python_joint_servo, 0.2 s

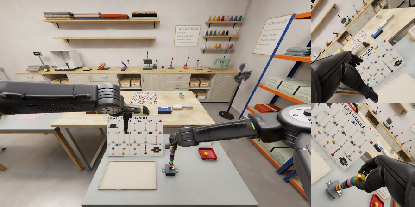R joints 105 38 -122 118 50 -57 88, 507 -107 251, -2 0 -100, 99 15 -2, 19, tips 12 24 104, 20 55 105, 5 55 105, -9 35 47, -18 35 43. L joints 127 40 -114 118 78 -69 81, 502 111 424, 0 0 -100, -100 0 0, 81, tips 13 10 103, 18 -89 104, 3 -90 105, -11 -90 102, -24 -88 86. Torso joints 822. Base. Camera 144 -4 737, 86 -2 -51, -2 -100 0
right.servo_j([1.840, 0.660, -2.135, 2.054, 0.872, -0.991, 1.544])
right.gripper.move(0.019)
right.move_thumb(0.012, 0.024, 0.104)
right.move_index(0.020, 0.055, 0.105)
right.move_middle(0.005, 0.055, 0.105)
right.move_ring(-0.009, 0.035, 0.047)
right.move_little(-0.018, 0.035, 0.043)
left.servo_j([2.219, 0.697, -1.988, 2.066, 1.366, -1.208, 1.406])
left.gripper.move(0.081)
left.move_thumb(0.013, 0.010, 0.103)
left.move_index(0.018, -0.089, 0.104)
left.move_middle(0.003, -0.090, 0.105)
left.move_ring(-0.011, -0.090, 0.102)
left.move_little(-0.024, -0.088, 0.086)
torso.move(0.822)
base.move(0.000, 0.000, 0.000)

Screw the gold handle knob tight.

right.servo_j([1.843, 0.459, -2.125, 1.979, 1.023, -1.374, 2.132])
right.gripper.move(0.004)
right.move_thumb(0.015, 0.038, 0.100)
right.move_index(0.020, 0.049, 0.103)
right.move_middle(0.005, 0.048, 0.103)
right.move_little(-0.018, 0.034, 0.043)
left.servo_j([2.222, 0.698, -1.986, 2.066, 1.369, -1.209, 1.405])
torso.move(0.821)
